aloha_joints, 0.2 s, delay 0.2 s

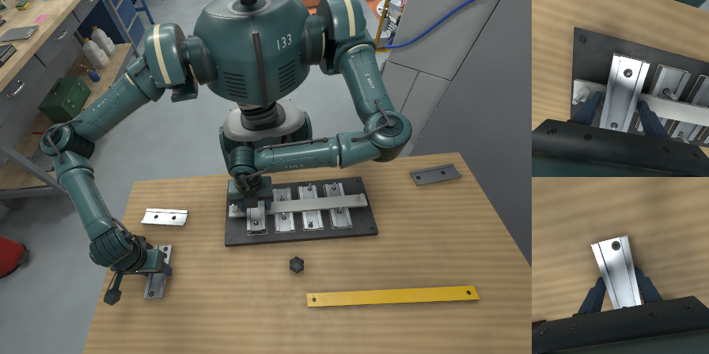R joints 59 63 -73 93 -104 80 37, 454 -370 916, -1 0 -100, -14 -99 0, 51. L joints 80 2 -97 99 79 -85 92, 331 -76 957, -1 0 -100, 10 99 0, 64. Torso joints 481. Base. Camera 679 -38 1601, -57 1 -82, 15 98 -9
[1.388, 0.041, -1.690, 1.731, 1.379, -1.475, 1.605, 0.59, 1.030, 1.100, -1.268, 1.622, -1.813, 1.404, 0.642, 0.47, 0.481, 0.000, 0.000, 0.000]

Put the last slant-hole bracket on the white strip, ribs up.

[1.443, 0.179, -1.634, 1.889, 1.433, -1.526, 1.612, 0.59, 1.145, 1.122, -1.250, 1.733, -1.754, 1.538, 0.722, 0.37, 0.481, 0.000, 0.000, 0.000]
